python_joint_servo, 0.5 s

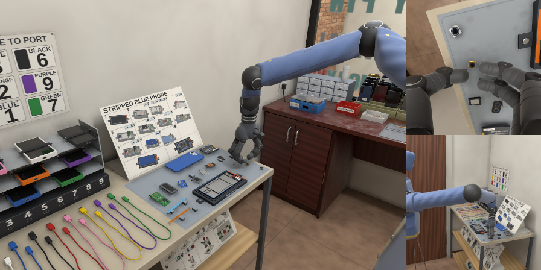R joints 113 39 -122 103 -70 13 71, 776 -263 22, 0 0 -100, 16 99 0, 14, tips 0 -19 159, 15 18 160, -15 17 160. Torso joints 569. Base. Camera 84 557 636, 69 -58 -42, -65 -76 -1
arm.servo_j([1.974, 0.683, -2.126, 1.794, -1.219, 0.236, 1.231])
arm.gripper.move(0.014)
arm.move_thumb(0.000, -0.019, 0.159)
arm.move_index(0.015, 0.018, 0.160)
arm.move_middle(-0.015, 0.017, 0.160)
torso.move(0.569)
base.move(0.000, 0.000, 0.000)

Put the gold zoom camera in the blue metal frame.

arm.servo_j([1.959, 0.683, -2.129, 1.798, -1.208, 0.214, 1.221])
arm.move_middle(-0.015, 0.018, 0.160)
